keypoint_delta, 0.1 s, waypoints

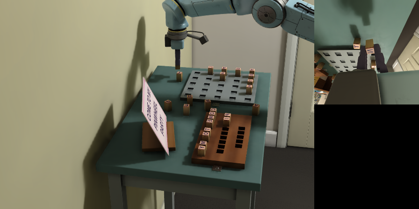R 50 633 1525, 0 100 0, 5 0 100, 16. Camera 1516, -2 47 89, 100 4 0

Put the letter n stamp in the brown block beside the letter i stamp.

R504484482502500510500500491
